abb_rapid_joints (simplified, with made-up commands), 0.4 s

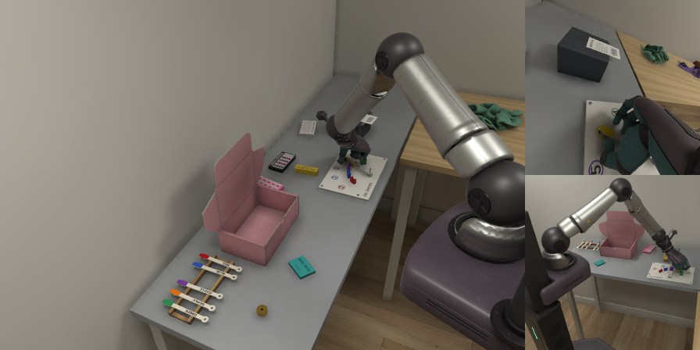R joints 21 66 1 76 -67 38 137, 601 -310 16, 20 -3 -98, -15 -99 0, 14, tips 18 27 106, 18 67 108, 6 43 69, -10 41 61, -22 40 54. Torso joints 716. Base. Camera -85 689 840, 60 -53 -59, -69 -72 -5
MoveAbsJ [21.2,66.0,0.9,76.4,-67.1,37.8,136.8], v10, fine, tool0;
g_MoveTo 13.6;
Set_thumb [17.8,26.7,106.4];
Set_index [17.5,67.1,108.0];
Set_middle [6.1,43.4,68.9];
Set_ring [-10.1,40.5,60.5];
Set_little [-21.9,40.1,54.4];
Set_torso [715.8];
Set_base [0.0,0.0,0.0];

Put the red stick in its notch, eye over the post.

MoveAbsJ [21.3,65.6,1.1,76.4,-66.8,38.1,136.3], v10, fine, tool0;
g_MoveTo 13.9;
Set_thumb [17.9,26.6,106.4];
Set_index [17.5,67.5,108.0];
Set_middle [6.1,43.4,73.9];
Set_ring [-10.0,40.3,64.7];
Set_little [-21.9,40.1,57.4];
Set_base [0.1,0.0,0.0];
